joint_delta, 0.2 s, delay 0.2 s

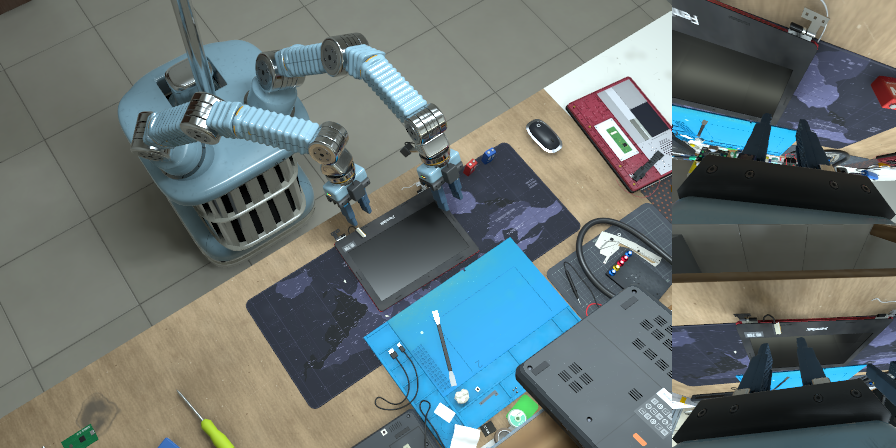R joints -44 46 -11 48 -20 74 26, 618 86 837, 45 8 -89, -17 98 0, 36. L joints -6 34 -1 48 -25 68 9, 709 288 840, 53 6 -85, -12 99 0, 36. Torso joints 250. Camera 1147 -345 2291, -34 23 -91, 56 83 1

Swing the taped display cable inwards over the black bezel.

R474376504611496538483558 L473441508508510619480558
